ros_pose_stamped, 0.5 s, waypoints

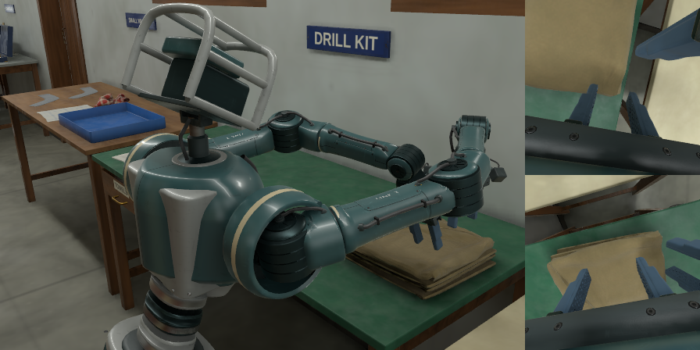R 596 -187 982, -1 0 -100, -100 -1 1, 66. L 498 -169 949, 32 -9 -94, 0 -100 10, 42. Base. Camera -410 -833 1519, 54 77 -35, 81 -58 -4
right_pose: {position: {x: 0.5963, y: -0.1868, z: 0.9823}, orientation: {x: 0.710, y: -0.704, z: -0.005, w: 0.005}}
right_gripper: {position: 0.0659}
left_pose: {position: {x: 0.4977, y: -0.1692, z: 0.9493}, orientation: {x: 0.985, y: 0.008, z: 0.163, w: 0.049}}
left_gripper: {position: 0.0423}
base: {forward: 0.0000, left: 0.0000, turn_left: 0.000}

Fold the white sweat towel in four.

right_pose: {position: {x: 0.5964, y: -0.1861, z: 0.9822}, orientation: {x: 0.710, y: -0.704, z: -0.005, w: 0.006}}
left_pose: {position: {x: 0.4978, y: -0.1686, z: 0.9494}, orientation: {x: 0.985, y: 0.009, z: 0.163, w: 0.050}}
base: {forward: 0.0000, left: 0.0401, turn_left: 0.000}
